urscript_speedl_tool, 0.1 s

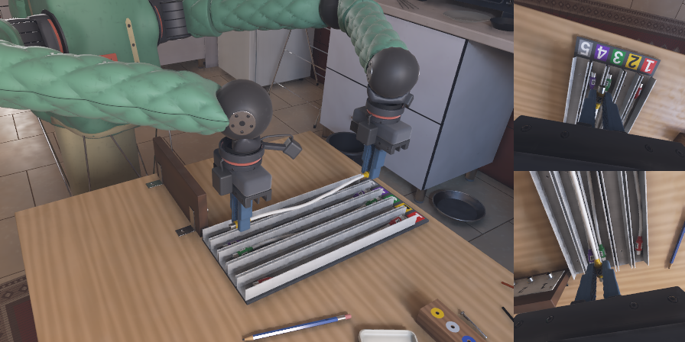R -17 477 562, -1 100 0, 51 1 -86, 11. L 243 476 726, -1 100 1, 53 1 -85, 11. Camera 565, 1 55 83, 100 -2 0

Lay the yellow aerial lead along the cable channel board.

speedl(in_tool([-0.004, 0.136, 0.026, 0.00, 0.00, 0.00]), a=5) # right
rq_move(255) # right
speedl(in_tool([-0.004, 0.156, 0.028, 0.01, 0.00, 0.03]), a=5) # left
rq_move(254) # left
